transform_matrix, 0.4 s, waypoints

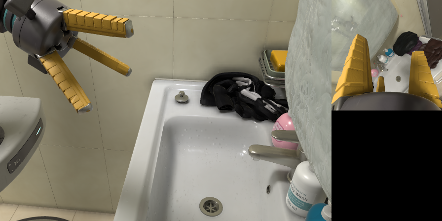R 468 -121 1187, 89 -26 -38, -42 -80 -43, 101. Camera 580 -513 1410, -9 81 -58, 99 11 0
matrix: 0.188 -0.423 0.886 0.468 -0.545 -0.796 -0.264 -0.121 0.817 -0.433 -0.381 1.187; gripper: 0.101

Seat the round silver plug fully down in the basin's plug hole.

matrix: 0.239 -0.413 0.878 0.471 -0.576 -0.789 -0.215 -0.098 0.782 -0.454 -0.427 1.179; gripper: 0.065
